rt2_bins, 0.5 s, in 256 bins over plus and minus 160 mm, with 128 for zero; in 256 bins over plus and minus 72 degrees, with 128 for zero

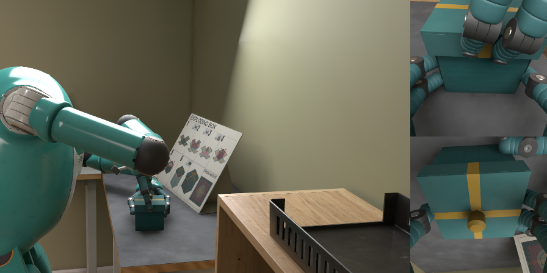R 350 -90 82, 26 -3 -97, 10 99 0, 85, tips 0 -53 145, 12 48 147, -12 48 147. L 360 -52 33, -11 -93 -34, -99 12 0, 80, tips 0 52 146, 12 -45 147, -12 -45 147. Base. Camera 142 -1560 593, 24 95 -20, 97 -24 3

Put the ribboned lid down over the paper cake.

0 128 128 128 128 128 128 129 128 147 122 128 113 124 128 113 124 128 128 128 128 128 128 58 128 141 127 128 113 128 128 114 128 128 128 128
